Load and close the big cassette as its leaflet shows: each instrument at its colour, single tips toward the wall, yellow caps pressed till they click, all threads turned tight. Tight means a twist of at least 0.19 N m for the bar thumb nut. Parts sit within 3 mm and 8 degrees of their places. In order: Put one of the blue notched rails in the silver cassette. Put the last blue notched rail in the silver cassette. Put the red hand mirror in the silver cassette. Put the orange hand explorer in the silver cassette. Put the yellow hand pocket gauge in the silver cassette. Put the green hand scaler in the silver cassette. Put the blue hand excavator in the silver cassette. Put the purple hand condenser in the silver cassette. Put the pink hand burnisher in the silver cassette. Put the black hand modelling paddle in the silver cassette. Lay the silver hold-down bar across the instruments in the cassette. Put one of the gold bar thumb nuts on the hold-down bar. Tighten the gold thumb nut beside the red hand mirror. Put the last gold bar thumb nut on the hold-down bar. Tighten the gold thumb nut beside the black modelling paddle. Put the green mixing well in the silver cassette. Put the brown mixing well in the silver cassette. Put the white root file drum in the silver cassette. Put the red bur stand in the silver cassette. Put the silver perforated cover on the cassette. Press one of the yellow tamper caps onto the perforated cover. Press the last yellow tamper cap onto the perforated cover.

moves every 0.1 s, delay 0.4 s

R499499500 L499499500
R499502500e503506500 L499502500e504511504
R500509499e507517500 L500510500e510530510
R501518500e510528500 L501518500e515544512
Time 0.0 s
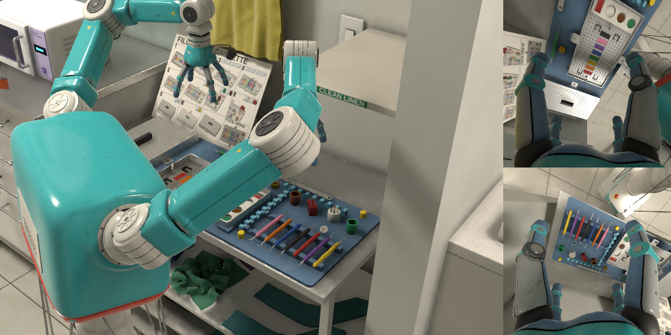C533 R526679546501600500452501588126t500427623i572500623m500572623r428500623e514633474 L466681625500600499548499412126t500573623i573500623m500427623r427500623e401641654

R501523500e511533501 L501523500e515549512
R499522499e510532501 L499522500e515547510
R498518499e509530501 L498518499e514543507
R498511499e507525502 L498511498e514536505
R499502499e505514501 Le511522503
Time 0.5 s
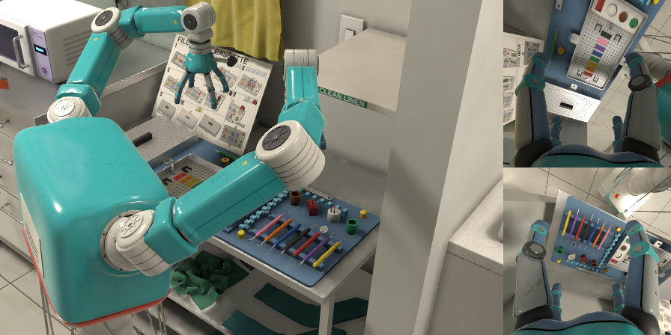C533 R526687546500600499452501588126t500427623i572500623m500572623r428500623e518644474 L467689625500600499548499412126t500573623i573500623m500427623r427500623e406657658

L499498499
hold
hold
L500500500
B498500499
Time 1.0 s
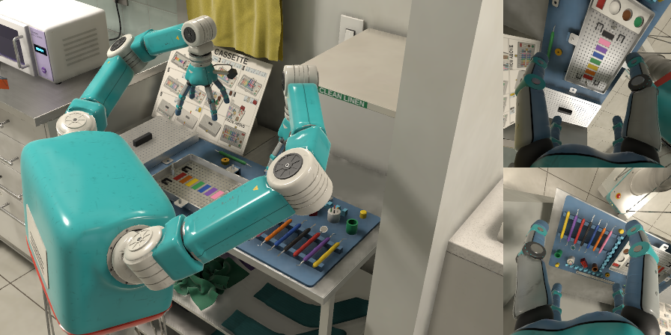C533 R526692545500600500452500588126t500427623i572500623m500572623r428500623e521654475 L466694625500600499548499412126t500573623i573500623m500427623r427500623e411672661

B491500493
B479500482
B467501470
R496497497 B456500460
L499498499 B447500453
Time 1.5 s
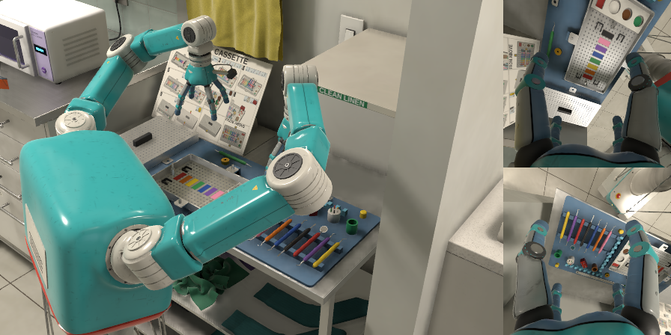C533 R525692544500600499452501588126t500427623i572500623m500572623r428500623e520654473 L466695624500600499547499412126t500573623i573500623m500427623r427500623e411672660

B441500445
L499498498 B439499439
R499499499 L500499499 B439498435
B442498432
B449497433
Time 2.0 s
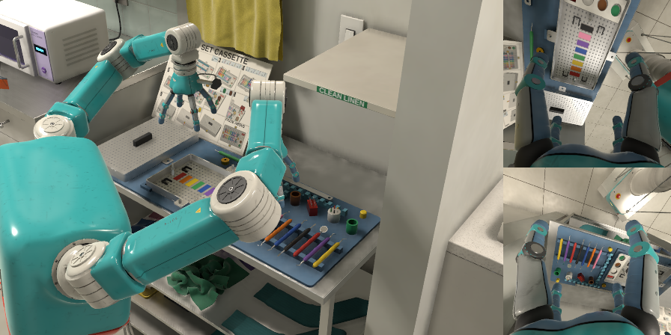C533 R503692520500600499463501593126t500427623i572500623m500572623r428500623e490654450 L454694606500600499536499407126t500573623i573500623m500427623r427500623e404672649

R501499500 B459497438
B471496446
B484495456
R502500501 L501500500 B493494471
B496494493
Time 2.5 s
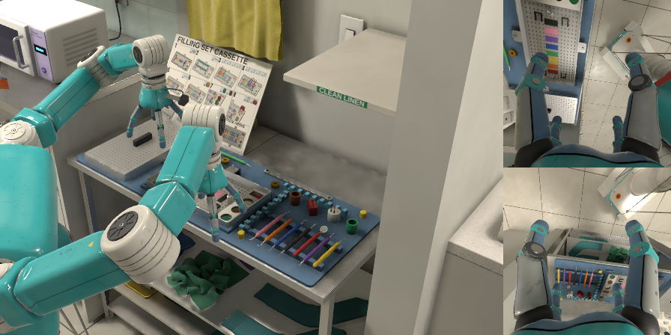C533 R475692495501600500476500597126t500427623i572500623m500572623r428500623e453654428 L438694587500600499523499403126t500573623i573500623m500427623r427500623e395672637

R498499503 L498499503 B495493513
R496497501 L496497501 B493493528
L497498500 B491494538
R500499501 L499499500 B489496547
B487497554
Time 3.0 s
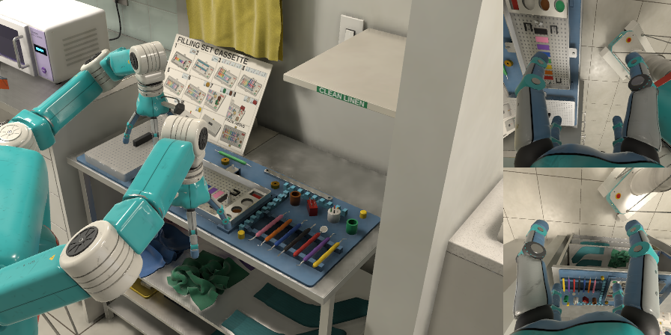C533 R470692490500600500480500598126t500427623i572500623m500572623r428500623e445654424 L437694583499600499519499402126t500573623i573500623m500427623r427500623e395672634

B486499561
L499498500 B485501566
R500499500 L500499500 B484503574
L498499501500499500500 B484505579
B484507584
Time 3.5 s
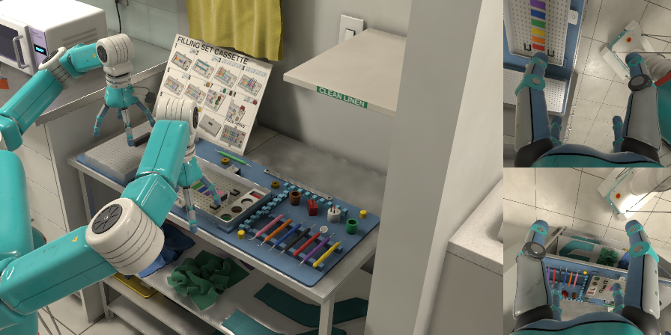C533 R464692510500600499462501592126t500427623i572500623m500572623r428500623e452654440 L413694595500600499538499408126t500573623i573500623m500427623r427500623e363672637

R500499500 B484510587
B484512588
B485514589
R499499501500499500500 B486516585
R500499501 B486518576
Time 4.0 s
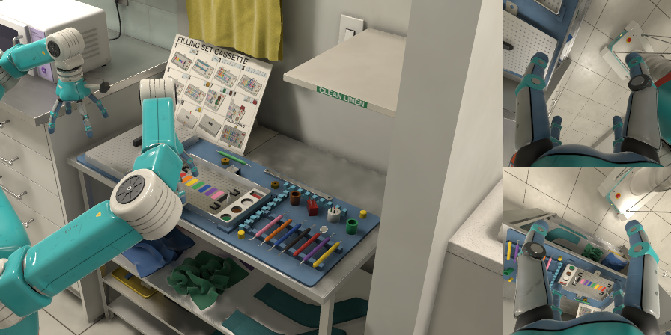C533 R451692532500600500440501580126t500427623i572500623m500572623r428500623e457654461 L381694602500600499560499420126t500573623i573500623m500427623r427500623e322672630

B487520565
B489523555
B492524544
R500499499 L501499500 B494526530
L501499500 B500527518
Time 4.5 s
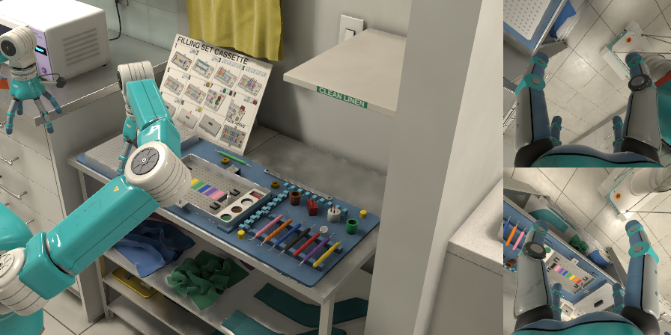C533 R437692550500600500424501565126t500427623i572500623m500572623r428500623e458654483 L353694603500600499576499435126t500573623i573500623m500427623r427500623e289672618

B511528520
B526529511
R503501503500501500500 B539529508
R504501500500501500500 B550528515
B557529521
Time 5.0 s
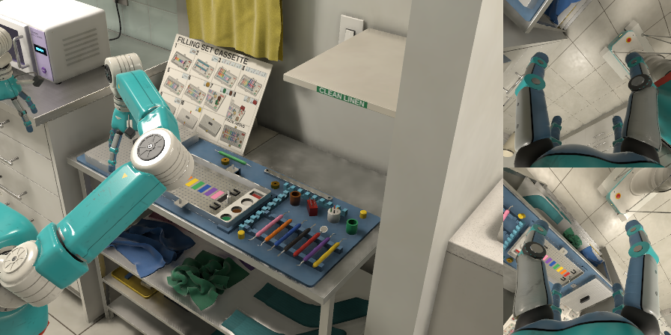C533 R429691563501600500416500554126t500427623i572500623m500572623r428500623e459654499 L339694604501600500584499446126t500573623i573500623m500427623r427500623e274672611

B561529523
B562530523
B559530519
B552531513
B542532504
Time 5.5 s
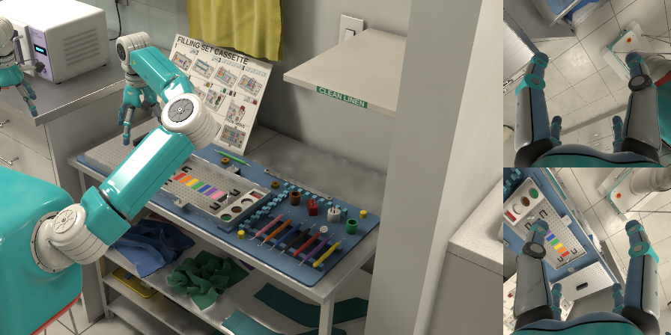C533 R432692598501600500410501543126t500427623i572500623m500572623r428500623e471654539 L338694627500600499591499458126t500573623i573500623m500427623r427500623e272672624

L500497497501501500500 B530532494
B517533484
hold
R501497497 L501498497500500500500
hold
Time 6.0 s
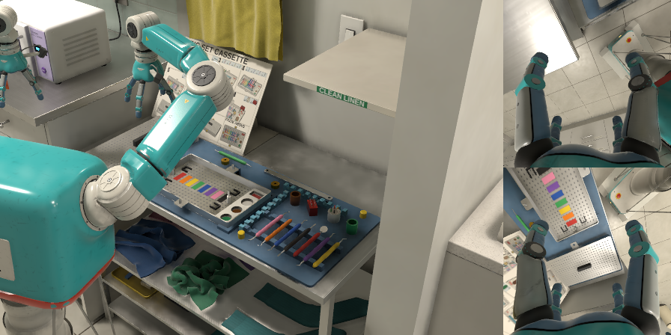C533 R431692629501600500405501532126t500427623i572500623m500572623r428500623e476654574 L334694646500600499595499468126t500573623i573500623m500427623r427500623e269672635

L498500500
hold
hold
R499499499
hold
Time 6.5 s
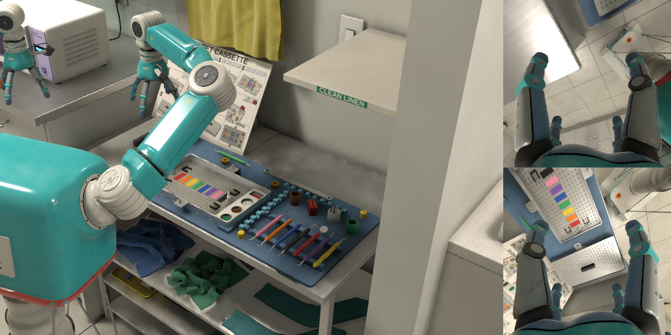C533 R435692627501600500406501535126t500427623i572500623m500572623r428500623e478654570 L338694648501600499593499464126t500573623i573500623m500427623r427500623e273672640

hold
R504501497t500504500i496500500m500496500r504500500 B500500500
R509504495501499500500t500512500i488500500m500488500r512500500
R512506492501498500500t500512500
R519509493501498501500t500510499i490500499m500490499r510500499 L502499500
